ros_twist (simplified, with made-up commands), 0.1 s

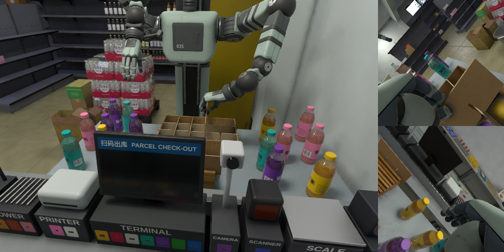R 472 -142 254, 0 0 -100, 100 0 0, 81, tips 13 -10 103, 18 89 104, 3 90 105, -11 90 102. L 431 115 97, -10 -24 -97, 14 96 -25, 0, tips 14 -38 103, 18 -47 105, 4 -46 104, -10 -45 101. Base. Camera 1199 130 468, -86 -10 -49, -12 99 0

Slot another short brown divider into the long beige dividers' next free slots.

right_twist: {linear: {x: 0.000, y: 0.000, z: 0.000}, angular: {x: 0.00, y: 0.00, z: 0.00}}
right_gripper: {position: 0.081}
right_thumb: {thumb_x: 0.000, thumb_y: 0.000, thumb_z: 0.000}
right_index: {index_x: 0.000, index_y: 0.000, index_z: 0.000}
right_middle: {middle_x: 0.000, middle_y: 0.000, middle_z: 0.000}
right_ring: {ring_x: 0.000, ring_y: 0.000, ring_z: 0.000}
left_twist: {linear: {x: -0.004, y: -0.004, z: -0.020}, angular: {x: 0.00, y: 0.00, z: 0.00}}
left_gripper: {position: 0.001}
left_thumb: {thumb_x: -0.002, thumb_y: 0.010, thumb_z: 0.010}
left_index: {index_x: 0.000, index_y: 0.000, index_z: 0.000}
left_middle: {middle_x: 0.000, middle_y: 0.000, middle_z: 0.000}
left_ring: {ring_x: 0.000, ring_y: 0.000, ring_z: 0.000}
cmd_vel: {linear: {x: 0.000, y: 0.000}, angular: {z: 0.00}}
